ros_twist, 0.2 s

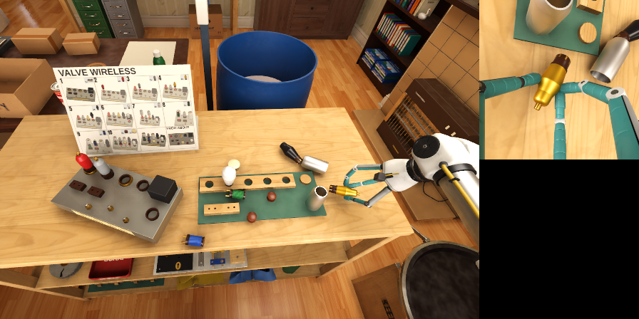R 313 -811 61, 41 13 -90, 67 -72 20, 20, tips 0 -35 199, 6 5 198, -5 4 198. Base. Camera 185 -302 674, 50 -33 -80, -50 -87 4

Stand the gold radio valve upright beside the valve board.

twist: {linear: {x: 0.039, y: 0.028, z: 0.035}, angular: {x: -1.12, y: 0.37, z: 0.56}}
gripper: {position: 0.005}
thumb: {thumb_x: 0.000, thumb_y: 0.009, thumb_z: -0.005}
index: {index_x: -0.010, index_y: -0.006, index_z: -0.010}
middle: {middle_x: 0.010, middle_y: -0.011, middle_z: -0.010}
cmd_vel: {linear: {x: 0.000, y: 0.000}, angular: {z: 0.00}}
